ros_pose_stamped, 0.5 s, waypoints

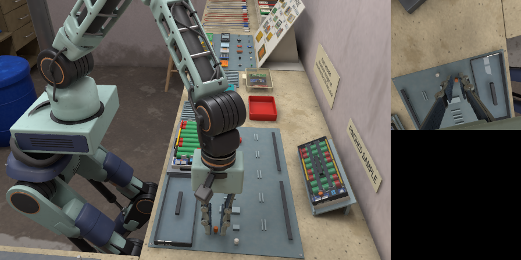R 439 -323 838, 0 -1 -100, -100 1 0, 18. Camera 439 -811 1421, -7 82 -57, 100 8 -1
pose: {position: {x: 0.4387, y: -0.3232, z: 0.8376}, orientation: {x: 0.703, y: -0.712, z: 0.003, w: 0.003}}
gripper: {position: 0.0181}

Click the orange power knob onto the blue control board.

pose: {position: {x: 0.4392, y: -0.3232, z: 0.8361}, orientation: {x: 0.703, y: -0.711, z: 0.004, w: 0.003}}
